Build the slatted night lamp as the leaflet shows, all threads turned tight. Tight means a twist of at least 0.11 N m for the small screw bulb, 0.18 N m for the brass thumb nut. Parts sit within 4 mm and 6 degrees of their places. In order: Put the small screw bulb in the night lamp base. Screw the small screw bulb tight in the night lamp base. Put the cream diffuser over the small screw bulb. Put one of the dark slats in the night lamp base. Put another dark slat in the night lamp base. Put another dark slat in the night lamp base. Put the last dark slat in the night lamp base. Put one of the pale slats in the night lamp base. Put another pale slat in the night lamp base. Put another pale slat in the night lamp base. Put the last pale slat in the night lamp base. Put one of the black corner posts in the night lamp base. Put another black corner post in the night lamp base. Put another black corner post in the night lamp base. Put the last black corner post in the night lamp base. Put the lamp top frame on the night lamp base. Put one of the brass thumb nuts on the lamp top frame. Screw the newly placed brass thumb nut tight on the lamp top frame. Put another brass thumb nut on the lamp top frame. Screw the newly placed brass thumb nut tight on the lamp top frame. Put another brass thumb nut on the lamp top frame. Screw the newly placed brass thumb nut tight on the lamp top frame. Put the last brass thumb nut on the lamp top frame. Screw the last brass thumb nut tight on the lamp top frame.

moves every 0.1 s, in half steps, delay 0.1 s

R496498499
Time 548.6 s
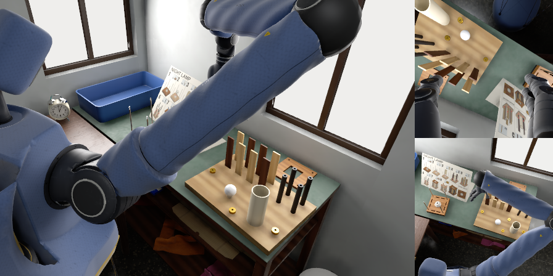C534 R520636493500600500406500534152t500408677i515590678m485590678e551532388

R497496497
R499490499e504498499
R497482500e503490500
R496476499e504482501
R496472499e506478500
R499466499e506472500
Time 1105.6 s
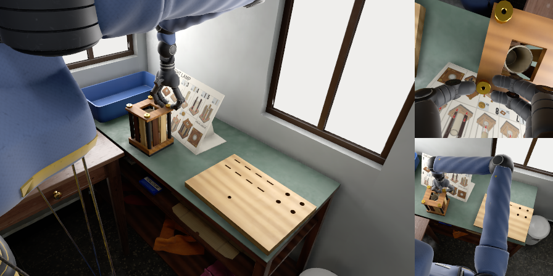C534 R466665548500600500408500538026t500475659i515524660m485523660e529528476

R497496500500400500500e480462514
R496498499500400500500
R496496499500398500500e477456515
R498496499500398500500
R496498499500396500500e471456515
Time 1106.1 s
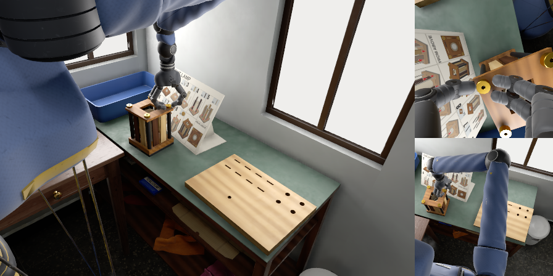C534 R466665548500600500411500455026t500475659i515524660m485523660e524518479

R497500497500396500500
R498496499500396500500e466456515
R497496500502396501500
R496496499502394501500e460458516
R497498497500396500500
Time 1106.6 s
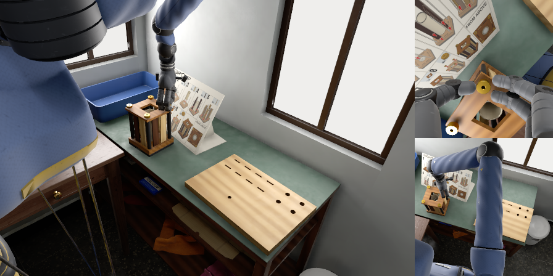C534 R466665548501600500490500401026t500475659i515524660m485523660e515505483

R498496499500396500500
R498498499500394500500e449462517
R497498500500396500500
R497496500500400500500
R497496497499404502500e475486508
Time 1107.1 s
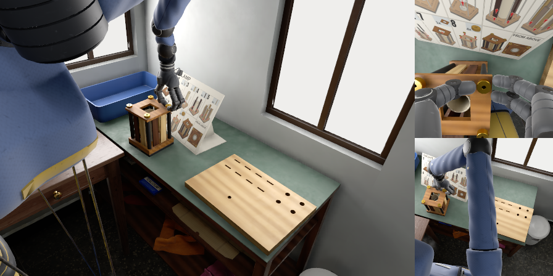C534 R466665548501600500578499438026t500475659i515524660m485523660e501493488

R498498499500404503500e495500503
R498500499502404501500e502506501
R498498499500410500500e508512499
R498496499500418500500e525524495
R497496500500440500500e529524493
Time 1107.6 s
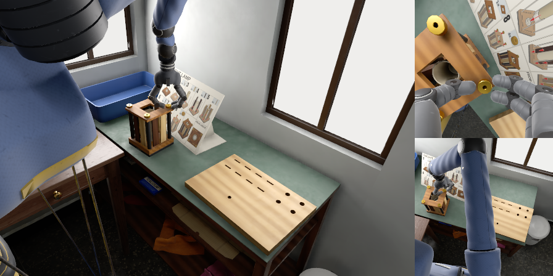C534 R466665548500600500595500531026t500475659i515524660m485523660e500491488

R497498500500470500500
hold
hold
hold
R497500500t500507500i500495500m500495500e513514498
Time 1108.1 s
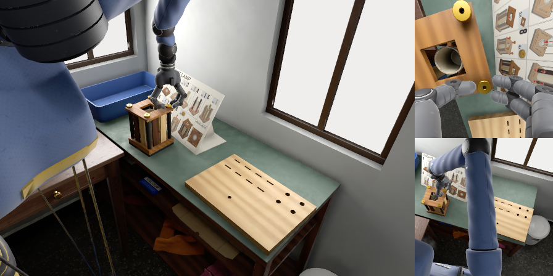C534 R466665548500600499587500549026t500475659i515524660m485523660e502493488

Re518524497
R498500499500502500500i500495500m500495500
R500500497500504500500t500498499i500495500m500495500
Rt500498499i500495500m500495500
R497500500500508500500i500495500m500495500
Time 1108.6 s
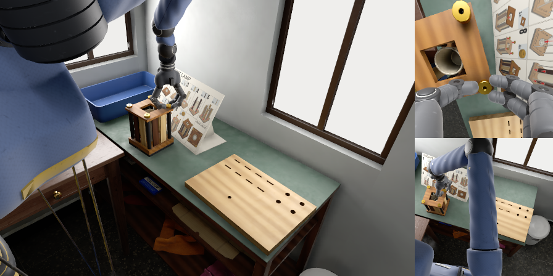C534 R466665548500600500588500548016t500478659i515517660m485517660e504495487

R497498500500532500500i500501500m500498500
R496498499500560500500t500503499i500500499
R497498497500584497500t500505498i500498498m500498498
R498498499500600497500t500505498m500497498
R497498500500604500500t500505498i500496499m500496498
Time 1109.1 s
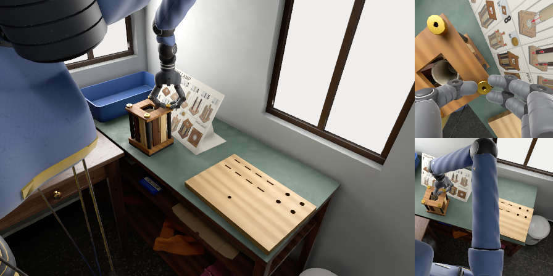C534 R466666548500600500600500508015t500478659i515516660m485515660e510500485

R497498500500606500500e537552487
R498498499500606500500
R497498500500604497500
R497498500498604499500
R497498500500602500500e523548488
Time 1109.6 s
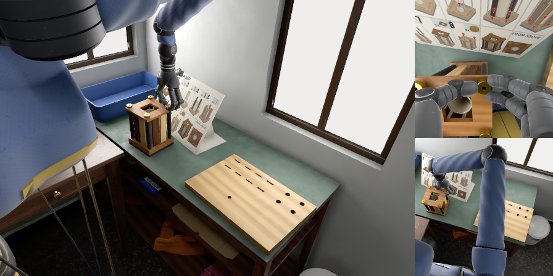C534 R466666548500600500553499415013t500479658i515515660m485515660e523516480

R498498499500600500500
R497498497498600499500
R497498500498602499500
R497498500501600498500e516546487
R496498499501600498500
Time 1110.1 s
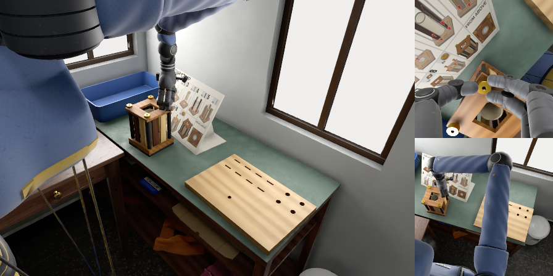C534 R466666548500600499469499405013t500479658i515515660m485515660e528526477

R496498499500600500500
R496498499500600500500e509544489
R496498499498600499500
R497498500498600499500
R497498500500600500500e508538491
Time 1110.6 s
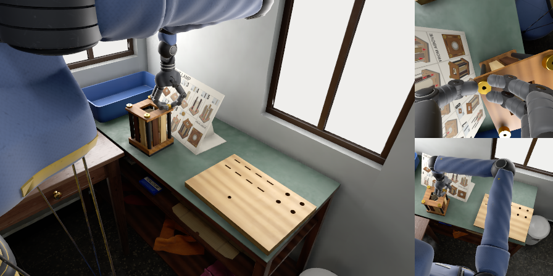C534 R466666548500600500405500470013t500479659i515515660m485515660e531537473

R497498500500600500500
R497496500500600500500
R497498500498598499500
R497498500498598499500e495534496
R497498500501596498500
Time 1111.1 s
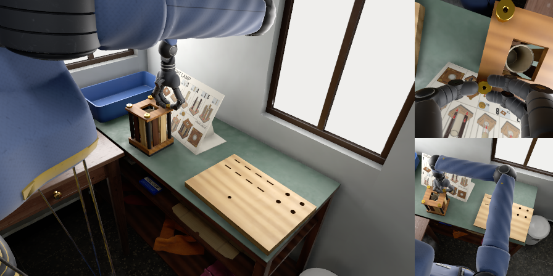C534 R466666548500600500420500560013t500479659i515515660m485515660e533548471

R497498500501596498500
R497498500500598500500e497532495
R497498500500598500500
R496498502500588500500e497500503
R497498500500578500500e497466513
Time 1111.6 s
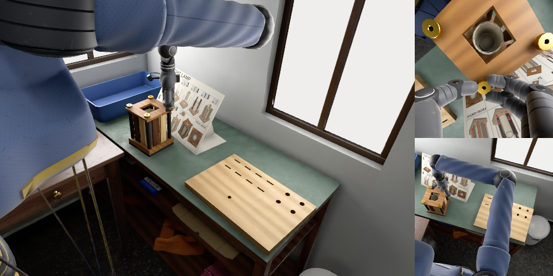C534 R466666548500600500508500600013t500479659i515515660m485514660e534556468

R497496500498554499500e497458513
R497496500500524500500
R499496502500506500500
hold
R497498500
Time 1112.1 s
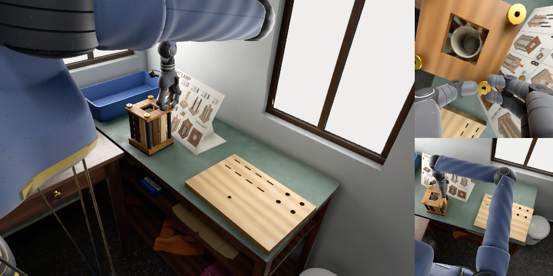C534 R466666548500600500540500592013t500478659i515514660m485514660e533550470

R497496500500498500500t500502499i500499499m500499499e497494503
R497494500500494500500t500499500i500501500m500501500e498482506
R497494500500476500500t500498500i500502500m500502500e494460513
R496494499500448500500t500498500i500503500m500503500e494456513
R496494499500424500500t500496500i500504500m500504500
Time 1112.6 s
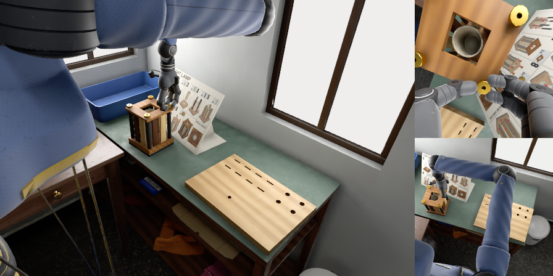C534 R466666548500600500533500595016t500477659i515516660m485515660e533546471

R497498497500408500500t500496499i500507500m500507500e492462512
R498498499500402500500t500499500m500507500
R498496499500400500500t500501500
R498496499500400500500t500502500m500502500e488462511
R497496500500410500500
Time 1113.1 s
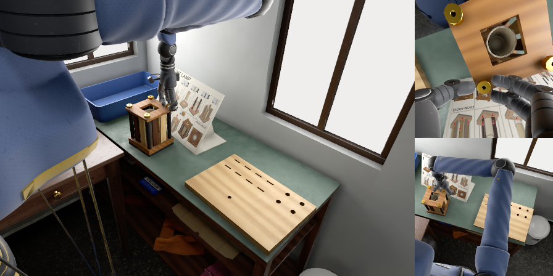C534 R466665548500600500443500582027t500474659i515523660m485524660e530532475

R496498499500416500500e492482506
R497500497500412500500
R498496499500408500500
R497494500500402500500
R496498499500400500500e480460514
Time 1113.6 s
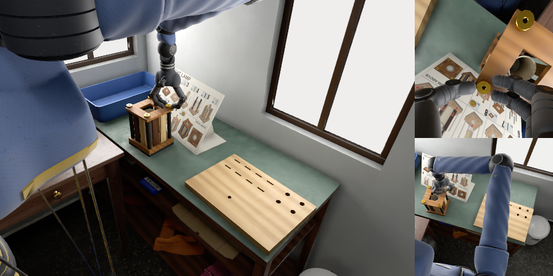C534 R466665548500600500402500519026t500475659i515523660m485524660e528526477

R497498500500398500500
R497498500500400500500e473458516
R498498499500398500500
R496496499500400500500
R497496497500398500500e469458515
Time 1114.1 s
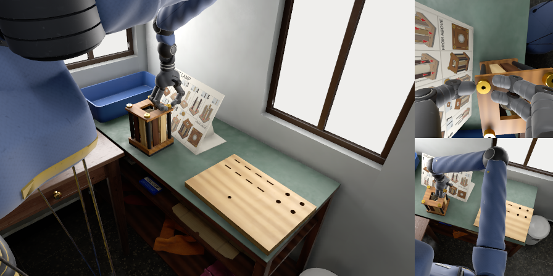C534 R466665548501600500428500430026t500475659i515523660m485524660e522514481

R497498497500396500500
R497496500502394501500e459456517
R497498500502396501500
R498496499500396500500
R497498497500394500500e450464518
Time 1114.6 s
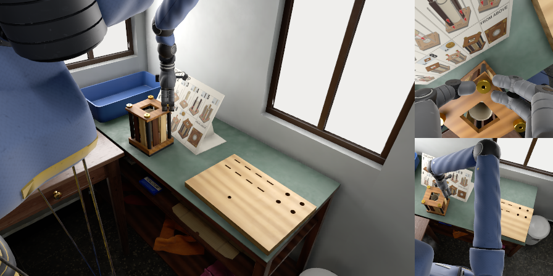C534 R466665548500600500519500402026t500475659i515523660m485524660e512501485

R497496500500396500500
R497496500500398500500
R496496499499402502500
R497498497500408503500e481494507
R498498499502408501500e499504502
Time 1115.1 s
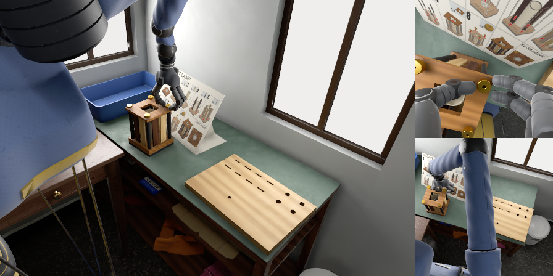C534 R466665548501600499595499469026t500475659i515523660m485524660e498490489

R498500499500408500500e504510501
R498498499500414500500e514516499
R497496500500422500500e529524493
R498498499500448500500e526524494
R497498500500480500500
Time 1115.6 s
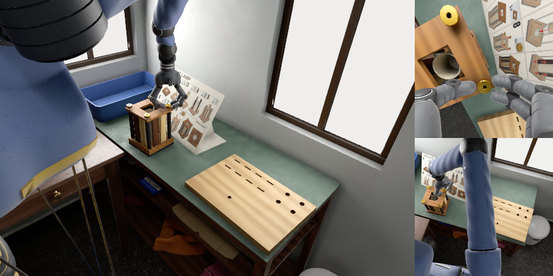C534 R466665548500600500591500541026t500475659i515523660m485524660e501492488

hold
hold
R497500500t500502500i500498500m500498500e511516499
Rt500505500i500495500m500495500e518522497
R498502499500502500500t500505500i500495500
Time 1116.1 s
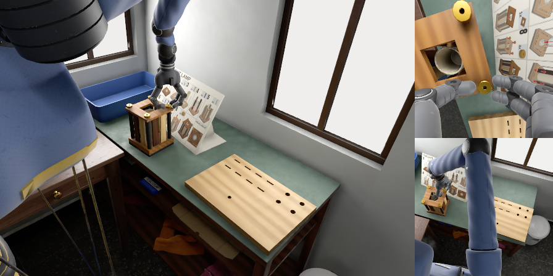C534 R466665548500600500587500549026t500475659i515523660m485524660e503494487

R498500499500504500500t500504500i500495500m500495500
Rt500498500i500495500m500495500
R497498500501508498500i500495500m500495500
R497498500500532500500i500495500m500495500
R496498499500560500500t500501500i500499500m500499500
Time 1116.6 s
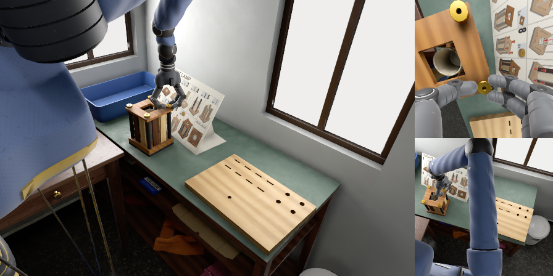C534 R466666548500600500589500546016t500477659i515516660m485516660e505495487

R497498497500584500500t500503499i500499499m500499499
R497498497500598500500t500505498i500498498m500497498
R497498497498606499500t500505498
R496498499498606499500t500505498i500496498m500495498e532554490
R497498500498608499500
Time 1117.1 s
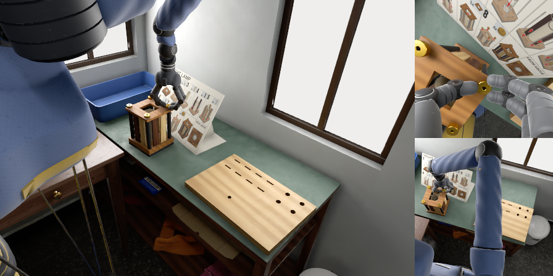C534 R466666548500600500595500470014t500478658i515514660m485516660e515506483

R496498499501606498500
R497498497501606498500e526552488
R496498499498602499500
R496498499498600499500
R496498499501600498500
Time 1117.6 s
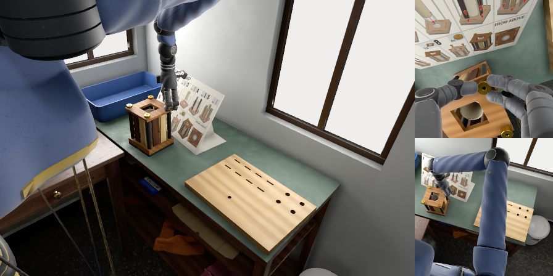C534 R466666548500600500526500403013t500479658i515514660m485515660e524518479

R496498499501602498500e518546489
R496498499500600500500
R496498499498600499500
R497498500498602499500
R496498502500600500500e508542491
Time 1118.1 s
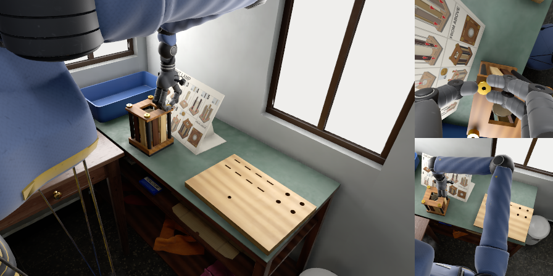C534 R467666548500600500436500423013t500478658i515514660m485515660e530531475

R496498502500600500500
R497498500498602499500
R497498500498600499500
R496498502501600498500e504536493
R496498502501600498500
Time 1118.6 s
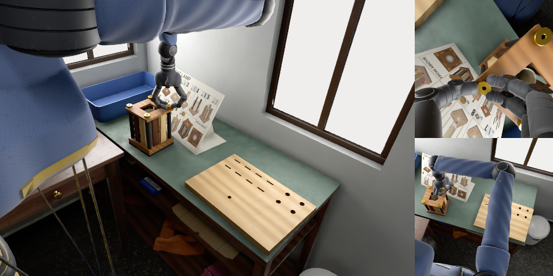C534 R466666548500600499401500517013t500479658i515514660m485515660e533544472

R497496500500598500500
R499498502500598500500
R499498502498596499500e497532495
R499498502498596499500
R497498503500596500500
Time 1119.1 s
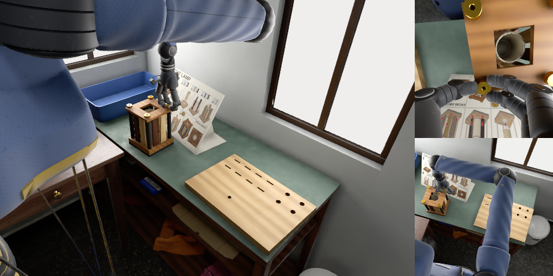C534 R466666548500600500447500585013t500479658i515514660m485515660e533552470

R499498502500596500500e500526494
R499498502500592500500e497500503
R497498500500580500500e497464513
R499496502500554500500e497460513
R499496502500524500500
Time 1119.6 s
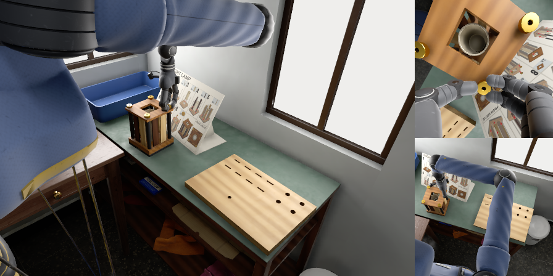C534 R466666548500600500529500596013t500478659i515513660m485515660e533553469

hold
R498498499
hold
hold
hold
hold
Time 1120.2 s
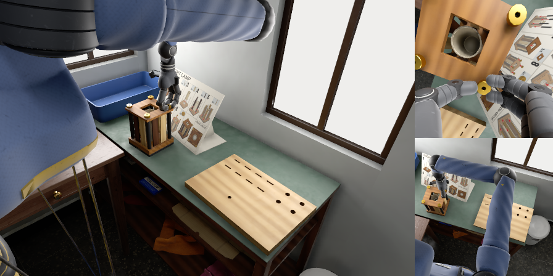C534 R466666548500600500539500592014t500478659i515513660m485515660e533551470

Rt500506498i500498500
R498494499500498500500t500503499i500499500m500498499e499488504
R498492499500492500500t500499500i500500499m500501500e498470509
R497494500500468500500t500498500i500501499m500501500e494458513
R497494500500440500500t500497500i500503499m500503500
R497494497500418500500t500496500i500504500m500504500
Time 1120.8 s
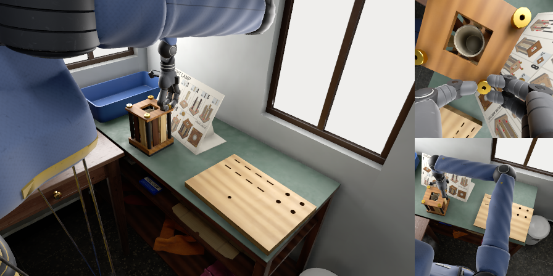C534 R466666548500600500528500596016t500476659i515515660m485516661e533545471

R497496497500406500500t500496500i500509500m500507500e491466511
R497498500500400500500t500500499i500507500
R497498500500400500500e488462514
R497498500502404501500t500502500
R496496499502412501500
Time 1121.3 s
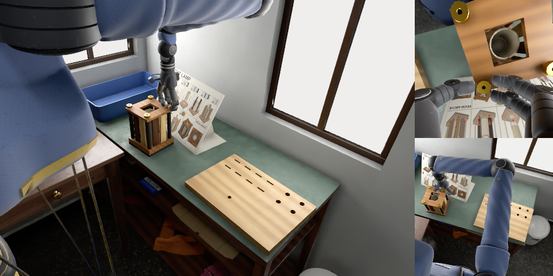C534 R466666548500600500444501583027t500474658i515523660m485523661e531535474

R496496499500416500500
R497498497500412500500
R497496500500404500500
R498498499500400500500
R497498500500400500500
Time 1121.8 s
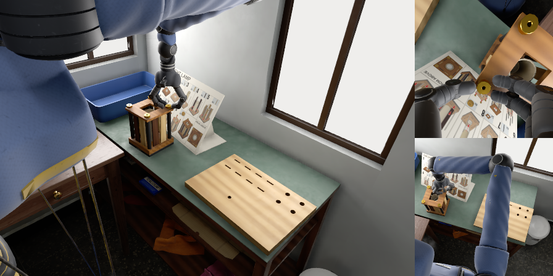C534 R466665548500600500401500512026t500475659i515524660m485523661e528526477

R497498500500398500500e476456516
R497496500502400501500
R497496497502400501500
R497498497500398500500e471460515
R497496500501396498500
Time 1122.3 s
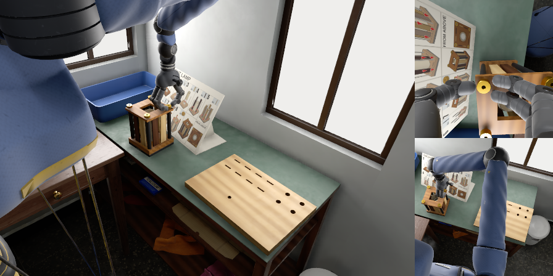C534 R466666548500600500433500426026t500475659i515524660m485523661e523515480

R496498499502396501500e462454517
R497498497500396500500
R498496499500396500500
R497496500502396501500
R497496500502394501500e454464516
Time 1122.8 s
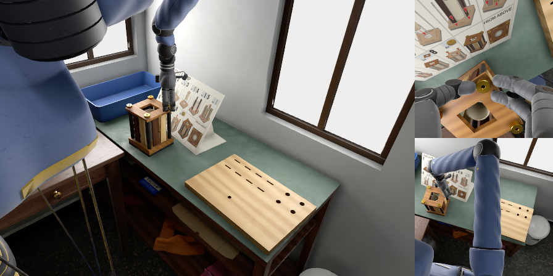C534 R466665548500600499535499406026t500475659i515524660m485523661e510499485

R498498499500394500500
R497498497500398500500
R496496499502402501500
R497496500502404501500e479488506
R498498499500404500500e495502503
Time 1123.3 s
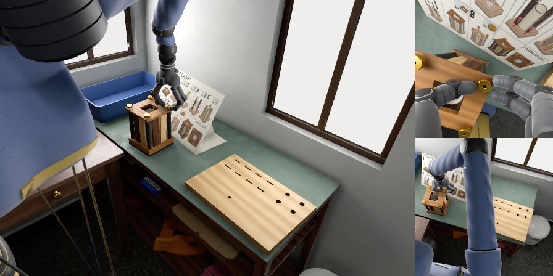C534 R466665548500600500594500467026t500475659i515524660m485523661e499491489

R500500497500408500500e507514501
R498498499500418500500e522520495
R497498500500438500500e529526493
R497496500500468500500
hold
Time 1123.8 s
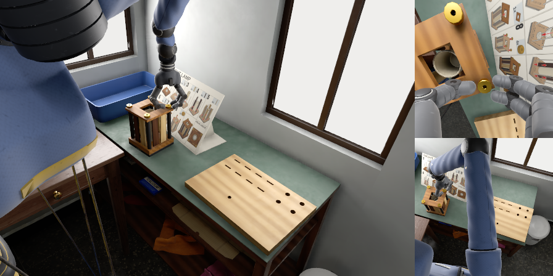C534 R466665548500600500590500544026t500475659i515524660m485523661e502493488

hold
R496498499500500500500
hold
hold
hold
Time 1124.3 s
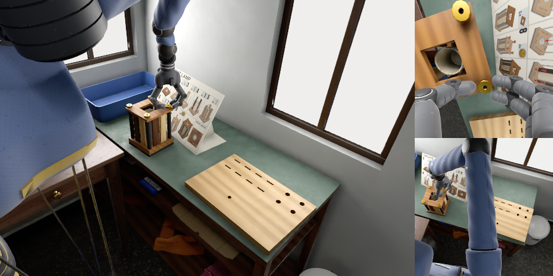C534 R466665548500600500588500548026t500475659i515524660m485523661e502493488

R500502500t500503500i500498500m500497500e515518497
R500504500t500505500i500495500m500494500e521526497
R500504500500502500500t500505500e522526495
Rt500499500i500495500m500494500e520524496
R497498500501504498500i500495500m500494500e521522494
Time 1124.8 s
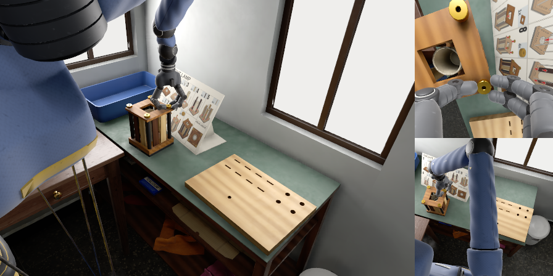C534 R467666548500600500588501547018t500478659i515519660m485518661e505496487

Ri500495500m500494500e517520496
R498498499500502500500i500498500m500494500e517522496
R496498499500504500500t500504498i500498499m500498498e520528496
R496498499500516500500t500510496i500495497m500495496e528538492
R496498499500528500500t500514493i500490495m500491494e537546487
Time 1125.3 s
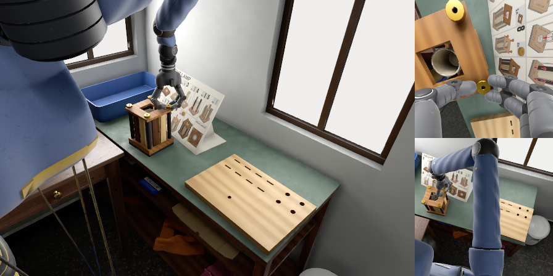C534 R467666548500600500590500543015t500477659i515516660m485513661e511501485

R497498500500538500500i500490495m500490494
R499496502498544499500t500512493m500490494
R499496502498548499500t500513493i500490494m500490494
R499496502500546500500
R499496502500536500500
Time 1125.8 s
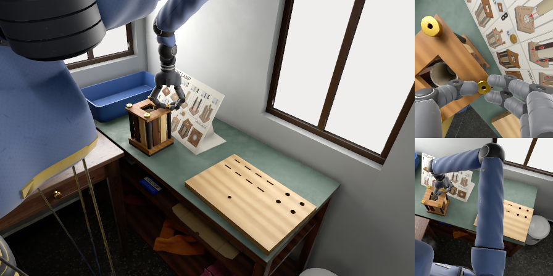C534 R467666548500600500600500507013t500479658i515515659m485513659e518509482

R500496500500524500500
R499496502501520498500
R500496503501518498500
R502496501500518500500m500492497
R502496501498518499500
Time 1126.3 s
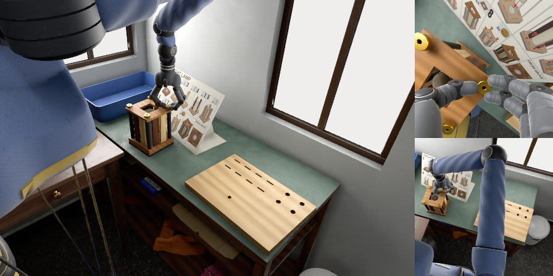C534 R466666548500600500599500484012t500479658i515515659m485511659e521513481

R502496501498518499500
R502496501500518500500
R500496500500516500500
R500496500500516500500
R500496500500518500500
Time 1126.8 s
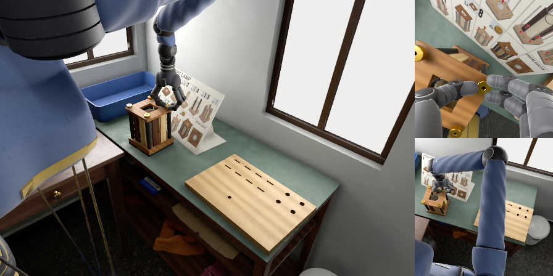C534 R466666548500600500596500471011t500479658i515513659m485512660e522514481

R500496500500520500500
R500496500500530500500
R498496499500540500500i500493497m500490495
R498496499500534500500
R500498497500524500500
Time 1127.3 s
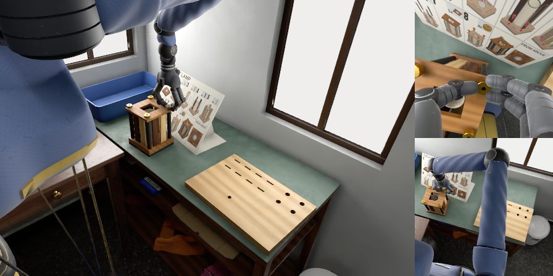C534 R467666548500600499585500447011t500479658i515512659m485513660e524518479

R498498499501518498500
R498498499501518498500
R498498499500518500500
R500498497500518500500
R498498499500498500500
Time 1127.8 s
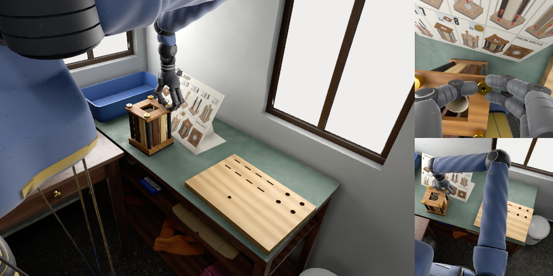C534 R467666548500600500575500434011t500479658i515511659m485514660e525520479

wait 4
Rt500511494i500496498m500490495
Rt500505498i500498499m500496498
Rt500499500i500501500m500501500
Rt500498500i500502500m500502500
Rt500497500i500503500m500503500
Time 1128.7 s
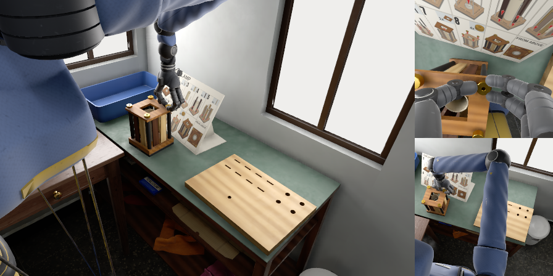C534 R467666548500600499577500436014t500477659i515512659m485515660e525520479

Rt500497500i500504500m500504500
Rt500491501i500513500m500512500
Rt500486502i500520501m500516500
Rt500491500i500515501
Rt500494501
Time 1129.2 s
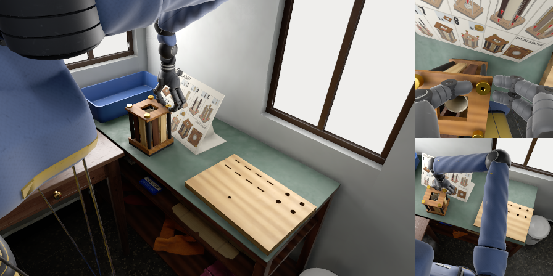C534 R467666548500600500577500436040t500466659i515528660m485529660e525520479

R496498499t500497500
R496476499t500499500
R495450496501500498500
R494430476t500503500
R490422450
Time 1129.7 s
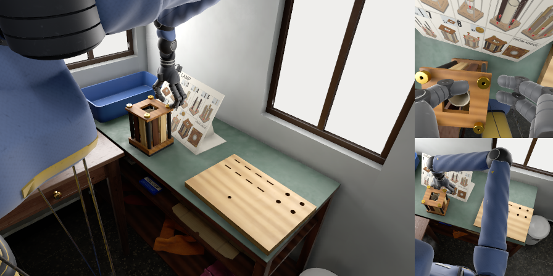C534 R466660547500600500577500436048t500463659i515533660m485533660e526517478

R489424430
R488430419
R485434416e531450464
R487438420
R488448434
